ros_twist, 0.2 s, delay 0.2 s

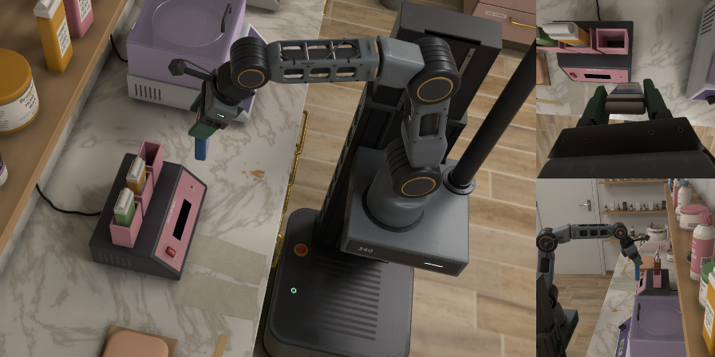R 183 -473 1136, 9 -44 -90, -98 -20 0, 52. Camera 961 -301 2097, -58 -1 -82, -18 98 12

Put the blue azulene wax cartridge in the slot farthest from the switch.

twist: {linear: {x: 0.074, y: -0.169, z: 0.041}, angular: {x: -0.03, y: 0.00, z: -0.17}}
gripper: {position: 0.043}
